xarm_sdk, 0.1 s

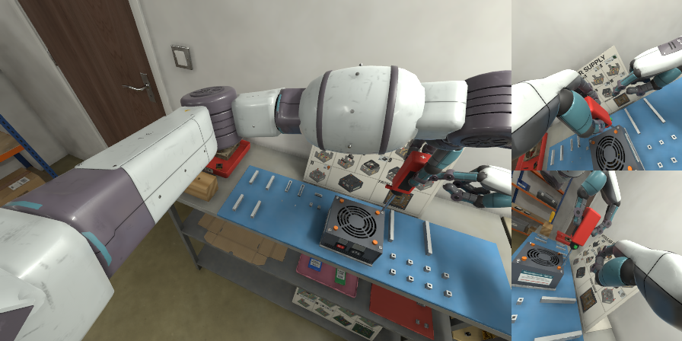R 662 -338 1044, 22 42 -88, 43 77 47, 0, tips 44 96 117, 40 136 150, 7 50 80. L 622 -207 1137, 1 0 -100, -100 6 -1, 36, tips 19 -30 153, 30 -86 155, 7 -86 154. Base. Head 20 46. Camera 141 28 1520, 66 24 -72, 34 -94 0
right.set_servo_cartesian([661.6, -337.7, 1044.3, 152.0, -0.7, 151.3])
right.set_gripper_position(0)
right.move_thumb(44.4, 95.9, 117.2)
right.move_index(40.3, 135.6, 149.6)
right.move_middle(7.5, 49.8, 80.4)
left.set_servo_cartesian([621.8, -207.2, 1137.0, -179.4, 0.1, -93.6])
left.set_gripper_position(256)
left.move_thumb(19.5, -29.7, 153.0)
left.move_index(29.9, -85.7, 154.6)
left.move_middle(6.7, -86.3, 154.0)
base.move(0.0, 0.0, 0.0)
head.move(20.2, 45.7)

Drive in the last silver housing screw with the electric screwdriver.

right.set_servo_cartesian([661.2, -337.8, 1044.2, 152.0, -0.7, 151.3])
right.move_thumb(44.6, 95.9, 117.0)
right.move_index(40.1, 136.4, 150.1)
right.move_middle(7.5, 49.2, 80.6)
left.set_servo_cartesian([603.1, -205.5, 1151.0, -179.4, 0.1, -98.6])
left.set_gripper_position(147)
left.move_thumb(23.8, -59.3, 144.0)
left.move_index(29.5, -68.1, 149.6)
left.move_middle(6.3, -75.9, 151.1)
base.move(0.1, 0.2, 0.0)
